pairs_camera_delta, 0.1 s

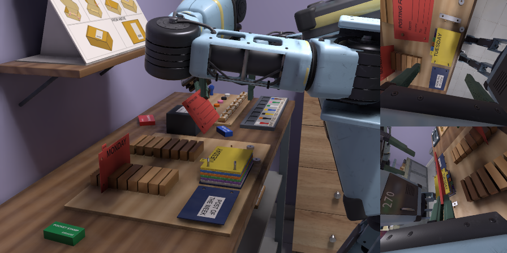R 40 -92 1351, 14 76 -64, -75 50 43, 4. L 91 -83 1117, 1 95 31, 95 9 -30, 110. Base. Camera 1357, 0 -95 -31

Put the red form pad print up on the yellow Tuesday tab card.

R: position x=+21 y=-5 z=-13 rotation rx=-3.1 ry=+2.1 rz=-8.2 grip=-4 | L: position x=+0 y=-1 z=+0 | base forward=+0 left=+0 turn_left=+0.0
